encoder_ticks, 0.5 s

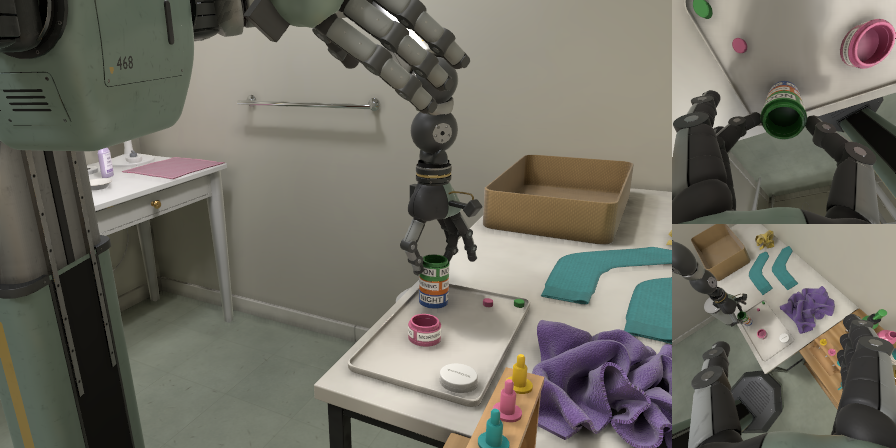R joints 88 75 -59 134 -64 8 -153, 499 -179 445, 50 56 -66, 68 -73 -10, 126, tips 0 -75 145, 23 74 147, 0 74 147, -23 74 147. L joints 98 34 -126 99 -57 1 -157, 515 210 84, 1 -1 -100, -66 -76 0, 50, tips 0 34 144, 23 -78 145, 0 -33 145, -23 -78 145. Torso joints 811. Camera 585 -709 473, -24 91 -33, 97 24 -4
3053,2899,1376,3575,1324,2134,304,126,0,-75,145,23,74,147,0,74,147,-23,74,147,3158,2434,610,3178,1404,2058,260,50,0,34,144,23,-78,145,0,-33,145,-23,-78,145,811

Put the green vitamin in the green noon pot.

3052,2899,1376,3574,1324,2133,303,126,0,-75,145,23,74,147,0,74,147,-23,74,147,3191,2451,638,3194,1385,2053,319,62,0,41,144,23,-101,131,0,-40,146,-23,-101,130,811
